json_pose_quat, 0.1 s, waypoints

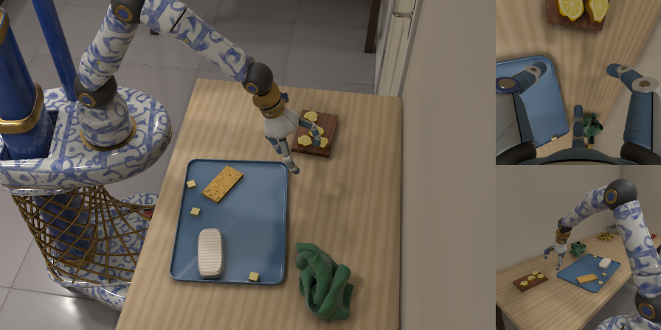R 583 -191 87, 38 -14 -91, 71 -59 39, 99, tips 0 -61 147, 48 28 147, -48 28 147. Base. Camera 466 -1212 1274, -1 64 -77, 100 -3 -3
{"arm": {"position": [0.583, -0.191, 0.087], "rotation": [0.148, 0.881, 0.425, 0.147], "gripper": 0.099, "thumb": [0.000, -0.061, 0.147], "index": [0.048, 0.028, 0.147], "middle": [-0.048, 0.028, 0.147]}, "base": [0.000, 0.000, 0.000]}

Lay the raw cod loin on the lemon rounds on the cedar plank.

{"arm": {"position": [0.548, -0.229, 0.091], "rotation": [0.206, 0.849, 0.464, 0.148], "gripper": 0.085, "thumb": [0.000, -0.052, 0.147], "index": [0.039, 0.023, 0.147], "middle": [-0.040, 0.023, 0.147]}}
